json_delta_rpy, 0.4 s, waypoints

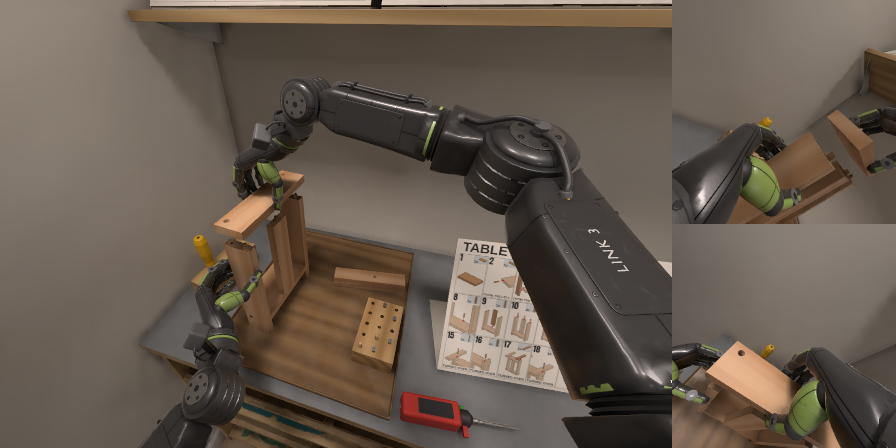R 591 27 339, 0 3 -100, 56 82 2, 53, tips 15 10 125, 20 78 125, 4 79 125, -12 79 122, -28 74 109. L 516 83 226, 80 -60 1, -60 -80 -1, 53, tips 15 -12 124, 22 -80 125, 4 -81 125, -12 -81 121, -27 -76 109. Base. Head -13 38. Camera 108 -18 636, 77 -17 -61, -22 -98 0

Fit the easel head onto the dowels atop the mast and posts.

{"right": {"position": {"x": 2.1, "y": 3.1, "z": -16.6}, "rotation": {"roll": 0.1, "pitch": -0.2, "yaw": 0.0}, "grip": 0.40, "thumb": {"thumb_x": 2.7, "thumb_y": 51.0, "thumb_z": -17.0}, "index": {"index_x": -0.2, "index_y": -32.0, "index_z": -9.0}, "middle": {"middle_x": 0.6, "middle_y": -14.0, "middle_z": -3.9}, "ring": {"ring_x": 0.3, "ring_y": -6.4, "ring_z": -0.9}, "little": {"little_x": 0.0, "little_y": -0.2, "little_z": 0.0}}, "left": {"position": {"x": 0.0, "y": -0.1, "z": -0.1}, "rotation": {"roll": 0.1, "pitch": 0.0, "yaw": 0.0}, "grip": 0.40, "thumb": {"thumb_x": 3.7, "thumb_y": -53.0, "thumb_z": -21.0}, "index": {"index_x": -1.3, "index_y": 30.6, "index_z": -8.1}, "middle": {"middle_x": 0.1, "middle_y": 17.4, "middle_z": -4.0}, "ring": {"ring_x": 0.2, "ring_y": 8.1, "ring_z": -1.2}, "little": {"little_x": -0.1, "little_y": -0.3, "little_z": 0.0}}, "base": {"forward": 0.0, "left": 0.2, "turn_left": 0.0}}
